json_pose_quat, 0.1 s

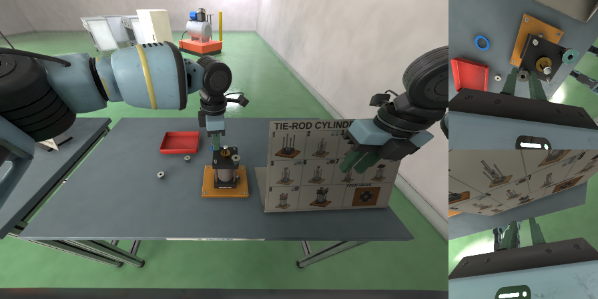R 417 -310 219, 0 1 -100, -7 -100 -1, 26. L 550 29 175, 0 0 -100, -99 -12 0, 25. Base. Head 0 45. Camera 190 0 505, 71 0 -71, 0 -100 0
{"right": {"position": [0.417, -0.310, 0.219], "rotation": [0.004, -0.999, 0.033, -0.001], "gripper": 0.026}, "left": {"position": [0.550, 0.029, 0.175], "rotation": [0.000, -0.749, 0.663, -0.001], "gripper": 0.025}, "base": [0.000, 0.000, 0.000], "head": [0.005, 0.786]}

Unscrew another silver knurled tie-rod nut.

{"right": {"position": [0.417, -0.310, 0.220]}, "left": {"position": [0.550, 0.029, 0.177], "rotation": [0.000, -0.747, 0.664, -0.001], "gripper": 0.040}}
